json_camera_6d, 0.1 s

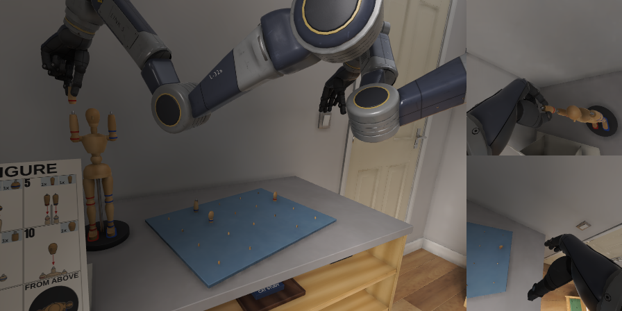R 322 -149 822, -4 97 22, -19 -22 96, 96, tips 15 -12 123, 21 106 124, 4 106 125, -13 107 122, -28 104 102. L -385 -156 603, -12 99 13, 84 17 -51, 4, tips 15 -33 125, 16 -60 126, 7 -44 70, -10 -41 62, -22 -40 55. Base. Camera 394, 4 -97 -22
{"right": {"position": [0.322, -0.149, 0.822], "rotation": [-0.980, 0.007, -0.197, -0.193, -0.225, 0.955], "gripper": 0.096, "thumb": [0.015, -0.012, 0.123], "index": [0.021, 0.106, 0.124], "middle": [0.004, 0.106, 0.125], "ring": [-0.013, 0.107, 0.122], "little": [-0.028, 0.104, 0.102]}, "left": {"position": [-0.385, -0.156, 0.603], "rotation": [0.526, -0.047, 0.850, 0.843, 0.165, -0.512], "gripper": 0.004, "thumb": [0.015, -0.033, 0.125], "index": [0.016, -0.060, 0.126], "middle": [0.007, -0.044, 0.070], "ring": [-0.010, -0.041, 0.062], "little": [-0.022, -0.040, 0.055]}, "base": [0.000, 0.000, 0.000]}

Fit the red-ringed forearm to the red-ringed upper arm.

{"right": {"position": [0.322, -0.149, 0.823], "rotation": [-0.980, 0.006, -0.197, -0.193, -0.225, 0.955], "gripper": 0.096, "thumb": [0.015, -0.012, 0.123], "index": [0.021, 0.106, 0.124], "middle": [0.004, 0.106, 0.125], "ring": [-0.013, 0.107, 0.122], "little": [-0.028, 0.104, 0.102]}, "left": {"position": [-0.388, -0.154, 0.602], "rotation": [0.525, -0.046, 0.850, 0.843, 0.167, -0.511], "gripper": 0.000, "thumb": [0.015, -0.036, 0.124], "index": [0.016, -0.055, 0.125], "middle": [0.007, -0.044, 0.070], "ring": [-0.010, -0.041, 0.062], "little": [-0.021, -0.040, 0.055]}, "base": [0.000, 0.000, 0.000]}
